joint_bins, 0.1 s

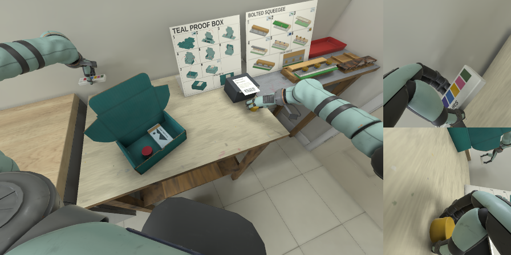R joints 70 41 -63 57 139 -59 -87, 634 -123 12, 40 20 -90, -21 97 12, 31, tips 6 10 104, 18 54 105, 3 55 105. L joints 76 92 -82 76 88 -59 55, 540 612 126, -10 18 -98, -88 -47 0, 35, tips 13 -14 105, 17 -62 106, 4 -61 106. Torso joints 232. Base. Head 15 48. Camera 138 22 505, 54 17 -83, 26 -97 -4

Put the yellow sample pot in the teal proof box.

127 139 127 146 125 131 136 52 128 128 128 128 128 128 128 128 128 128 129 128 129 128 128 129 64 128 128 128 128 128 128 128 128 128 128 128 128 128 128 128
